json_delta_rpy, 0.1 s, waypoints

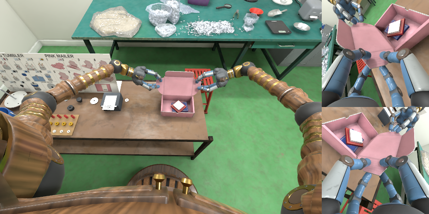R 754 -159 135, -10 86 -50, 99 15 6, 40, tips 0 -30 179, 29 0 178, 0 29 179, -29 0 178. L 727 121 135, 11 -87 -49, -99 -8 -7, 40, tips 0 29 179, 29 0 179, 0 -30 179, -30 0 179. Base. Camera 106 10 856, 51 7 -86, 14 -99 0

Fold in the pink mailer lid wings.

{"right": {"position": {"x": 0.0, "y": -0.4, "z": 0.0}, "rotation": {"roll": 0.1, "pitch": 0.0, "yaw": 0.0}, "grip": 0.15, "thumb": {"thumb_x": 0.0, "thumb_y": 5.3, "thumb_z": 0.0}, "index": {"index_x": -4.1, "index_y": 0.0, "index_z": 0.0}, "middle": {"middle_x": 0.0, "middle_y": -5.0, "middle_z": 0.0}, "ring": {"ring_x": 4.0, "ring_y": 0.0, "ring_z": 0.0}}, "left": {"position": {"x": -0.2, "y": 0.2, "z": 0.1}, "rotation": {"roll": -0.1, "pitch": -0.2, "yaw": 0.1}, "grip": 0.15, "thumb": {"thumb_x": 0.0, "thumb_y": -5.3, "thumb_z": 0.0}, "index": {"index_x": -4.1, "index_y": 0.0, "index_z": 0.0}, "middle": {"middle_x": 0.0, "middle_y": 5.0, "middle_z": 0.0}, "ring": {"ring_x": 5.2, "ring_y": 0.0, "ring_z": 0.0}}, "base": {"forward": -0.1, "left": -0.1, "turn_left": -0.1}}
